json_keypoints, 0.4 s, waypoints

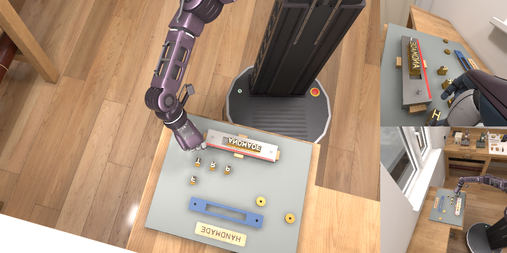R 393 -405 67, -12 18 -98, 82 58 0, 23, tips 12 15 105, 13 64 105, 6 37 62, -8 34 55, -18 32 50. Base. Camera 722 -423 1071, -35 0 -94, -2 100 0
{"arm": {"points": [407.4, -426.2, 184.1, 375.1, -417.4, 66.9, 410.3, -392.5, 67.0], "thumb": [12.3, 14.7, 104.5], "index": [12.8, 64.0, 105.3], "middle": [5.7, 36.7, 62.2], "ring": [-8.2, 34.1, 55.1], "little": [-17.8, 32.5, 50.0]}, "base": [0.0, 0.0, 0.000]}

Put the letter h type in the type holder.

{"arm": {"points": [411.7, -434.2, 182.3, 375.7, -422.9, 66.4, 409.5, -396.3, 66.5], "thumb": [12.4, 14.0, 104.5], "ring": [-8.2, 34.1, 55.3], "little": [-17.6, 32.5, 50.0]}, "base": [-0.1, 0.0, 0.000]}
